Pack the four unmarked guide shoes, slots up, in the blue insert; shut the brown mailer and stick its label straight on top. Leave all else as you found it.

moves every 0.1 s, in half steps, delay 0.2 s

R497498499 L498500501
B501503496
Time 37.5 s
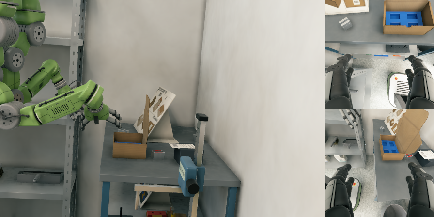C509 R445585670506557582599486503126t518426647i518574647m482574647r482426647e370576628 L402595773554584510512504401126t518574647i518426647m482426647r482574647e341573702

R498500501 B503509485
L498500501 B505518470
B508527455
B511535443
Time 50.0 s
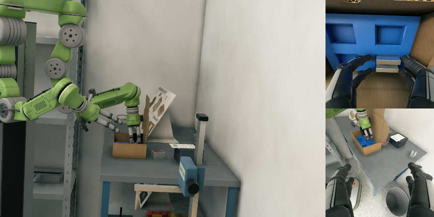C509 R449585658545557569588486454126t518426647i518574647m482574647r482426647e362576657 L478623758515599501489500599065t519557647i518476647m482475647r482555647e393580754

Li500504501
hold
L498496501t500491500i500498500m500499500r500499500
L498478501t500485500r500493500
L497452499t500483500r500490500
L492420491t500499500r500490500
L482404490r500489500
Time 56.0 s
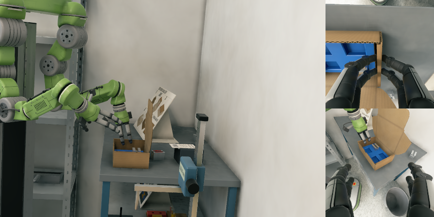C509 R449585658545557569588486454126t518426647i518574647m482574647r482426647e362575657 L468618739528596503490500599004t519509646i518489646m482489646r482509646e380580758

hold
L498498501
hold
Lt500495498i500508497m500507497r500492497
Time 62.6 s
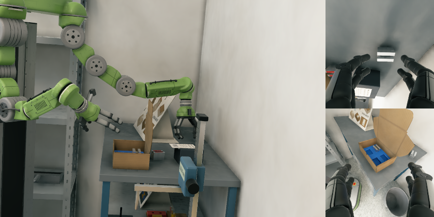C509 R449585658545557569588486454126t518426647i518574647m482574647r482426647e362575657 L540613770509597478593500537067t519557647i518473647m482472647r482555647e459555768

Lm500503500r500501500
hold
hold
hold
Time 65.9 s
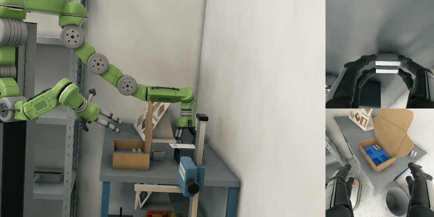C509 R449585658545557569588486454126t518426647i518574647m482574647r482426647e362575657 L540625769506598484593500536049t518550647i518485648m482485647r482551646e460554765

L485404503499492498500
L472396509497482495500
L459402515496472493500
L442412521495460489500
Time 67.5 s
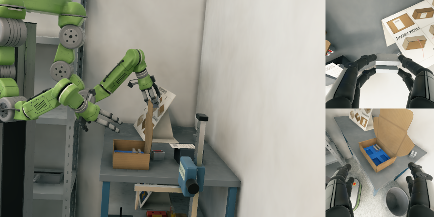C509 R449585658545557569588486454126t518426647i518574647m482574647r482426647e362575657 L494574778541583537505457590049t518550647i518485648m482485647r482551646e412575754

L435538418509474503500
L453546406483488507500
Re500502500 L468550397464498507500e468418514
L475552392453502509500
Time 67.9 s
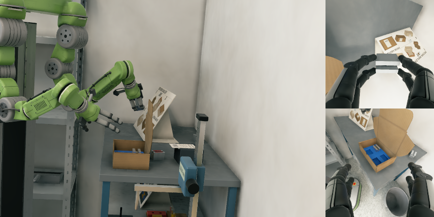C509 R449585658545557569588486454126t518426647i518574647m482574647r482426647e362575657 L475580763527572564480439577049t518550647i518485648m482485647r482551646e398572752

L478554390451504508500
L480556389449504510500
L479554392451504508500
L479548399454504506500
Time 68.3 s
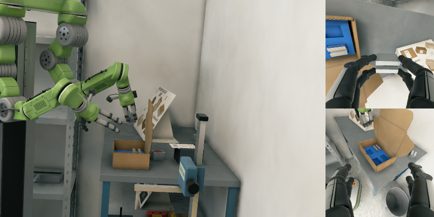C509 R448585658545557569588486454126t518426647i518574647m482574647r482426647e362575657 L470592740523590538484465592049t518550647i518485648m482485647r482551646e395564754

L482542411458504506500
L485530433467504505500
L490520456478502503500
L495508477
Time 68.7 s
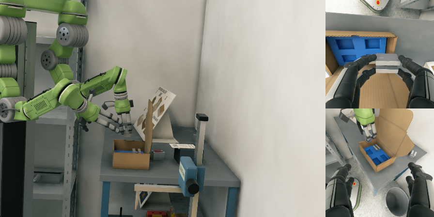C509 R449585658545557569588486454126t518426647i518574647m482574647r482426647e362575657 L467603719518598509487493599049t518550647i518485648m482485647r482551646e394566754

L497502492496502501500
hold
hold
hold
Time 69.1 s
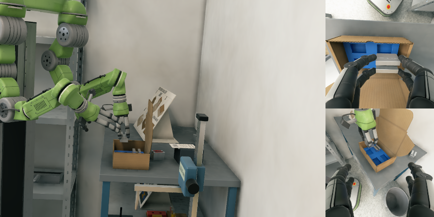C509 R449585658545557569588486454126t518426647i518574647m482574647r482426647e362575657 L466605715517598502488500599049t518550647i518485648m482485647r482551646e394566754

hold
hold
L499500503
hold
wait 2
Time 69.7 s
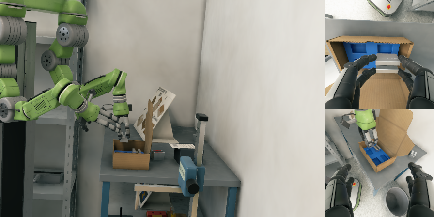C509 R449585658545557569588486454126t518426647i518574647m482574647r482426647e362575657 L466605715517598502488500599049t518550647i518485648m482485647r482551646e394567754

L497514502500498500500
L498530504500496500500
L498544504500494500500
L498548504
L498542501
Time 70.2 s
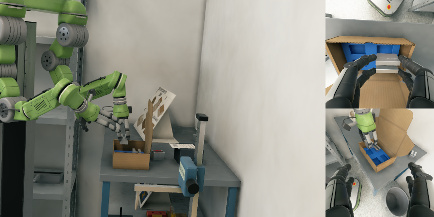C509 R449585658545557569588486454126t518426647i518574647m482574647r482426647e362575657 L466609715517598502486500599049t518550647i518485648m482485647r482551646e393568755

L498530501
L497514499
hold
hold
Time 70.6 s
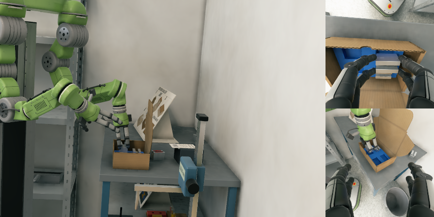C509 R449585658545557569588486454126t518426647i518574647m482574647r482426647e362575657 L466618716517599503485500599049t518550647i518485648m482485647r482551646e392570756

hold
L498508501500498500500
L501518502
L500526500500498500500
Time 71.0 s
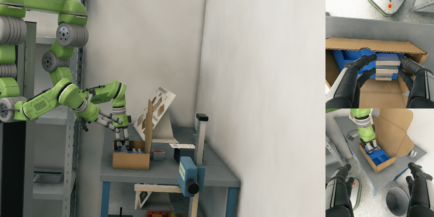C509 R449585658545557569588486454126t518426647i518574647m482574647r482426647e362575657 L466618715517598503485500599049t518550647i518485648m482485647r482551646e392571756

L498524501
L497516507t500499500i500502499m500502500r500498501
L497502509t501498499i500503498m500503499r500497500
Lt501496499i500505497m500505499r500495501
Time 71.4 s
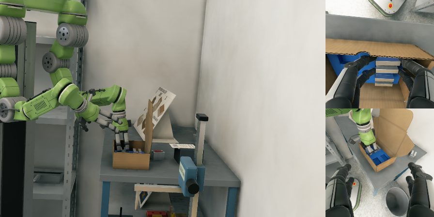C509 R449585658545557569588486454126t518426647i518574647m482574647r482426647e362575657 L466623716517599503484500599049t518550647i518485648m482485647r482551646e392572756

Lt501494498i500507496m500508497r500493500
Lt500494499i500509496m500510496r500491500
Lt500494500i500512496m500512496r500490500
L498498501t500508499i500496498m500496498r500496500
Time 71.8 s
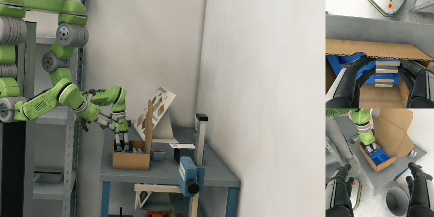C509 R449585658545557569588486454126t518426647i518574647m482574647r482426647e362575657 L466623716517599503484500599049t519550645i518485646m482485647r482551647e391572756

Lt500515498i500493498m500493498r500499500
Lt500519496r500502500
Lt500509499i500490501m500491500r500506501
L498500501t500498501i500493502m500493502r500507500
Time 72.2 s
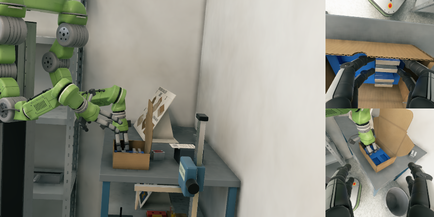C509 R449585658545557569588486454126t518426647i518574647m482574647r482426647e362575657 L466623716517598503484500599067t519564643i518480644m482480645r482551647e391572756

Lt500491503i500496502m500496502r500503500
Lt499490503m500499501r500499500
Lt499493502r500498500
Lt499495501
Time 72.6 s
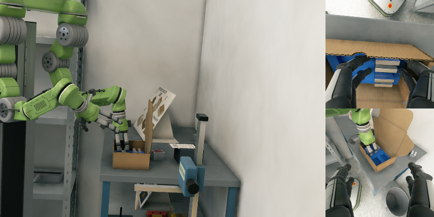C509 R449585658545557569588486454126t518426647i518574647m482574647r482426647e362575657 L466623717517599503484500599070t519559645i518474647m482474647r482556647e391572756

hold
hold
L500474500
L504450499496498505500
L525428491489494527500
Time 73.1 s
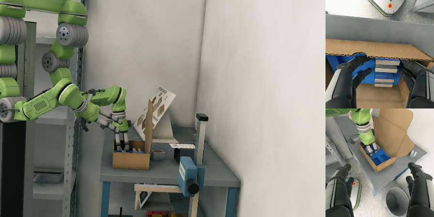C509 R449585658545557569588486454126t518426647i518574647m482574647r482426647e362575657 L466623717517599503484500599065t518555646i518474647m482474647r482554647e391571756

L544418495479496545500
L541432545475506528500
L517458603476516499500
L493480636474522479500
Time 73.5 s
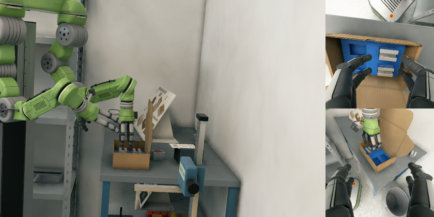C509 R448585658545557569588486454126t518426647i518574647m482574647r482426647e362575657 L472608716498600493481507598065t518555646i518474647m482474647r482554647e404563750

L483486642476524470500
Re502498499 L487490640479522468500e456536498
Re502496499 L499488637483520466500e490538492
Re502496499 L527486628491512465500e520532501
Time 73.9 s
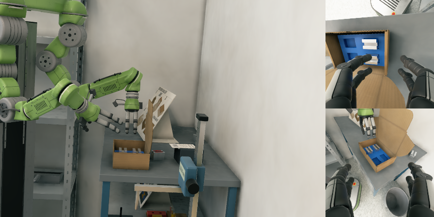C509 R448584658545557569588486454126t518426647i518574647m482574647r482426647e362575657 L472603743510596474499527596065t518555646i518474647m482474647r482554647e392568753

L554482615500504464500
L582476589511492466500
L602470565521480470500
L613468541527472473500
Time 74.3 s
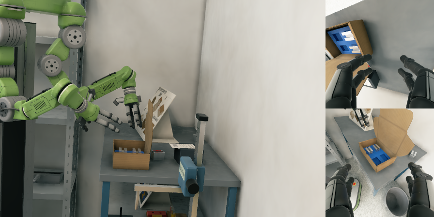C509 R449585658545557569588486454126t518426647i518574647m482574647r482426647e362575657 L480600768531589467513531594065t518555646i518474647m482474647r482554647e398573756

L618468528530468473500
L615470518529468474500
L602472514525472476500
L578478509518478481500
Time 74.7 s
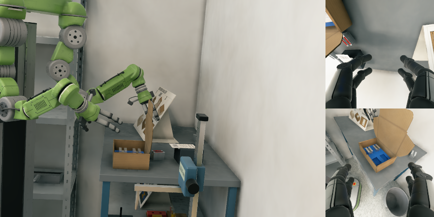C509 R449585658545557569588486454126t518426647i518574647m482574647r482426647e362575657 L504594777551585491499512599064t518555646i518474647m482474647r482554647e409576759

L549486506513486487500
L524492504509492492500
hold
hold
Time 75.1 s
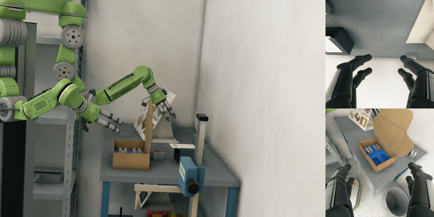C509 R449585658545557569588486454126t518426647i518574647m482574647r482426647e362575658 L519590779560580508486501599064t518555646i518474647m482474647r482554647e415576759

hold
hold
hold
hold
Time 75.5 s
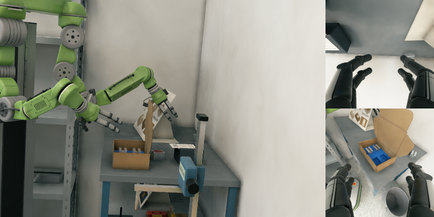C509 R449585658545557569588486454126t518426647i518574647m482574647r482426647e362575657 L520590779561579509485500599064t518555646i518474647m482474647r482554647e415576758

L499498498
hold
hold
hold
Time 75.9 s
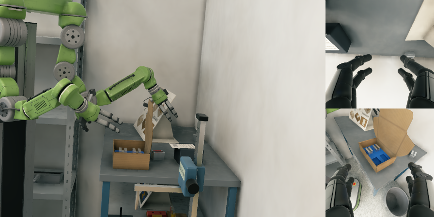C509 R449585658545557569588486454126t518426647i518574647m482574647r482426647e362575658 L520590779561579509485500599064t518555646i518474647m482474647r482554647e415576758

R497502499 L497504499
R497516499e503524498 L497516499e500516500
R497532499e503542498 L497532499e503534501
R498546501e503554498 L497546499e503550501
R500552500e502556499 L498552501e503556501
